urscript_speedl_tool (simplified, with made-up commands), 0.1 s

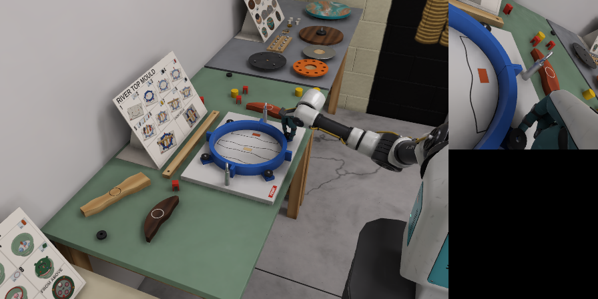R 241 921 1280, 1 100 -1, -38 1 92, 13, tips 14 27 124, 16 65 126, 7 45 69, -10 41 63, -21 40 56. Base. Camera 970, 0 61 79, 100 1 0

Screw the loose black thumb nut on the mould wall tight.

speedl(in_tool([0.000, 0.000, 0.000, 0.00, 0.00, 0.00]), a=5)
rq_move(217)
set_thumb([0.000, -0.022, -0.002])
set_index([-0.014, 0.021, -0.001])
set_middle([0.000, 0.000, 0.000])
set_ring([0.000, 0.000, 0.000])
set_little([0.000, 0.000, 0.000])
set_base([0.000, 0.000, 0.00])
